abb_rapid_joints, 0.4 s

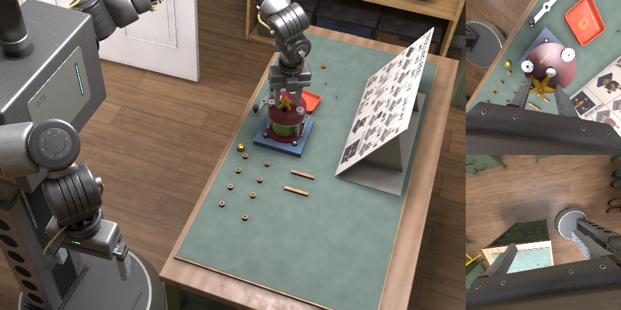R joints 158 38 -140 107 -78 46 -135, 440 -371 458, 0 0 -100, -99 -10 0, 110. L joints 112 45 -129 87 -68 17 -111, 556 432 183, 0 0 -100, 87 48 0, 47. Torso joints 846. Base. Camera 868 -813 1418, -23 61 -76, 93 37 2
T_ROB_R: MoveAbsJ [158.0,37.5,-140.5,107.0,-77.7,46.3,-135.1], vmax, fine, tool0;
T_ROB_R: g_MoveTo 110.0;
T_ROB_L: MoveAbsJ [112.2,44.8,-129.1,86.9,-67.8,16.6,-111.1], vmax, fine, tool0;
T_ROB_L: g_MoveTo 46.6;
Set_torso [845.8];
Set_base [0.0,0.0,0.0];

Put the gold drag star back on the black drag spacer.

T_ROB_R: MoveAbsJ [157.9,37.5,-140.5,107.0,-77.7,46.2,-135.1], vmax, fine, tool0;
T_ROB_L: MoveAbsJ [112.3,44.4,-129.7,87.2,-67.0,16.8,-158.8], vmax, fine, tool0;
T_ROB_L: g_MoveTo 38.6;
